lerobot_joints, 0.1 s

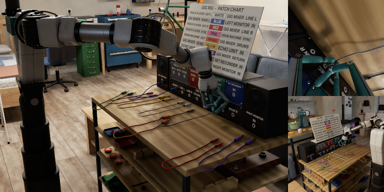R joints 93 48 -116 85 80 -53 -71, 717 -360 16, 30 0 -95, -39 91 -12, 28, tips 0 -9 174, -38 -22 122, -5 5 172. Torso joints 402. Base. Camera -212 -1421 569, 45 84 -31, 88 -48 -2
{"j1.pos": 92.7, "j2.pos": 48.4, "j3.pos": -115.5, "j4.pos": 85.3, "j5.pos": 80.1, "j6.pos": -52.6, "j7.pos": -71.2, "grip.pos": 16, "thumb_x.pos": 0.0, "thumb_y.pos": -9.4, "thumb_z.pos": 173.7, "index_x.pos": -38.1, "index_y.pos": -21.9, "index_z.pos": 122.3, "middle_x.pos": -5.5, "middle_y.pos": 5.2, "middle_z.pos": 172.2, "t1.pos": 402.3, "forward.pos": 0.0, "left.pos": 0.0, "turn_left.pos": 0.0}

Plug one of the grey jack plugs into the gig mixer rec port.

{"j1.pos": 91.1, "j2.pos": 53.5, "j3.pos": -117.0, "j4.pos": 92.9, "j5.pos": 64.0, "j6.pos": -45.2, "j7.pos": -60.1, "grip.pos": 14, "thumb_x.pos": 0.0, "thumb_y.pos": -8.7, "thumb_z.pos": 174.0, "index_x.pos": -37.8, "index_y.pos": -21.3, "index_z.pos": 122.3, "middle_x.pos": -4.3, "middle_y.pos": 0.7, "middle_z.pos": 170.3, "t1.pos": 402.1, "forward.pos": 0.1, "left.pos": -0.1, "turn_left.pos": 0.0}
